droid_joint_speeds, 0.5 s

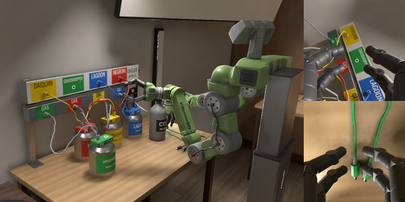R joints 8 37 39 20 40 -118 -54, 659 -278 36, 1 0 -100, 8 100 0, 25, tips 18 -20 147, 18 21 147, -18 22 146, -18 -20 147. L joints -14 -16 54 109 96 81 -20, 544 292 417, 76 65 7, 21 -35 91, 34, tips 18 25 146, 18 -25 147, -18 -25 146, -18 25 147. Torso joints 624. Base. Camera -367 1302 767, 57 -77 -28, -80 -60 4

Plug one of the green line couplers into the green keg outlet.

[0.00, 0.15, -0.23, -0.03, -0.09, 0.17, -0.09, 0.82, 0.000, 0.002, 0.000, 0.000, -0.001, 0.000, 0.000, -0.001, 0.000, 0.000, 0.001, 0.000, 0.00, 0.00, 0.00, 0.00, 0.00, 0.00, 0.00, 0.73, 0.000, 0.000, 0.000, 0.000, 0.000, 0.000, 0.000, 0.000, 0.000, 0.000, 0.000, 0.000, 0.000, 0.000, 0.000, 0.000]
